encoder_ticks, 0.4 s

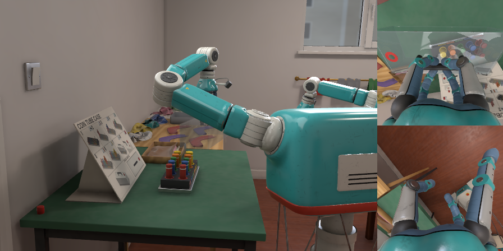R joints 93 47 -64 73 84 -90 -130, 618 -206 152, 25 4 -97, -97 9 -24, 31, tips 0 -22 123, 90 0 114, 0 22 123, -96 0 108. L joints 102 82 -62 103 -64 110 -118, 413 334 271, 0 -1 -100, -98 -21 0, 15, tips 0 12 121, 12 0 122, 0 -16 122, -17 0 122. Torso joints 308. Base. Camera -972 708 481, 96 -21 -19, -21 -98 1
3102,2586,1325,2881,3007,1029,568,31,0,-22,123,90,0,114,0,22,123,-96,0,108,3209,2984,1341,3222,1314,3295,702,15,0,12,121,12,0,122,0,-16,122,-17,0,122,308,0,0,2048

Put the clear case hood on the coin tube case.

3102,2585,1325,2882,3006,1029,570,31,0,-22,123,94,0,111,0,22,123,-96,0,109,3211,2986,1342,3223,1316,3297,703,0,-1,-11,105,-24,-5,91,-2,23,87,22,-4,86,308,50,-5,2183
